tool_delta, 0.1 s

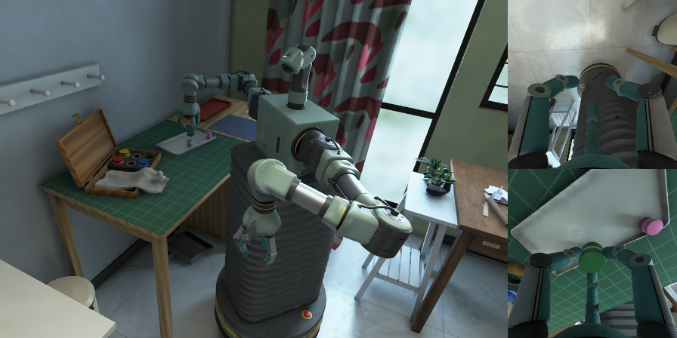R -259 728 1569, 0 100 0, 100 0 -9, 36, tips 0 -26 146, 22 13 146, -22 13 146. L 66 642 652, 0 100 0, -100 0 -5, 48, tips 0 32 146, 28 -16 147, -28 -16 147. Base. Camera 817, 4 51 86, 100 -8 0

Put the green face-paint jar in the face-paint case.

R442461493500500507486t500516494i479489490m521488490 L500501500500500500501t500500500i500500500m500500500 B500500500
